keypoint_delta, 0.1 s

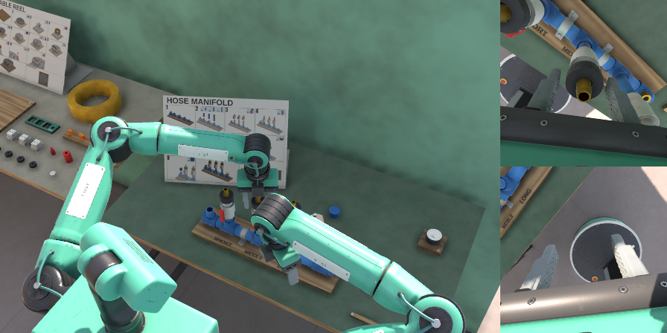R 32 1123 768, 13 99 6, 41 1 -91, 68. L -32 1230 1060, -1 100 1, 100 1 0, 57. Base. Camera 1443, -3 71 70, 100 5 0

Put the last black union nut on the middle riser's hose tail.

R480528524531485526553486538 L500492501500500499500500499 B500500500
